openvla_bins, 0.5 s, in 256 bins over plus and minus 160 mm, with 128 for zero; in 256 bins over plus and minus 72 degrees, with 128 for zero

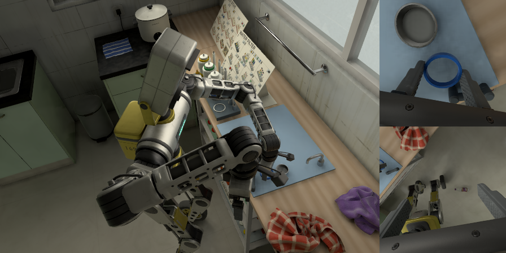R 136 176 742, 12 67 73, -26 74 -62, 110. L 344 204 1279, 12 67 73, -47 69 -55, 59. Base. Camera 1158, -12 -67 -74

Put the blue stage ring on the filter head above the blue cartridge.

128 128 128 128 128 128 255 138 51 138 128 128 128 122 128 128 128
